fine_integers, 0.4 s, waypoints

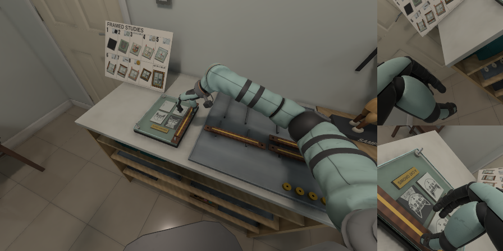R 565 -104 92, 0 1 -100, 56 83 1, 36, tips 13 15 104, 20 64 106, 5 64 105. L 436 444 177, 0 0 -100, -97 25 0, 11, tips 13 -23 104, 13 -56 105, 6 -36 62. Base. Head -12 42. Camera 140 -15 513, 63 -15 -76, -20 -98 3
56509,-10365,9218,-9151,-30039,-175,3638,1292,1483,10444,1977,6406,10565,513,6355,10532,43633,44353,17682,-19245,24826,-82,1052,1263,-2302,10433,1262,-5591,10502,569,-3637,6206,0,0,0,-2012,7417

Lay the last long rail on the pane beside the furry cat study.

56469,-10561,9418,-9135,-30032,-176,3714,1298,1496,10446,1974,6427,10576,509,6363,10528,43593,44157,17682,-19241,24823,-72,1026,1273,-2330,10391,1256,-5587,10498,566,-3642,6222,121,355,-63,-2012,7414
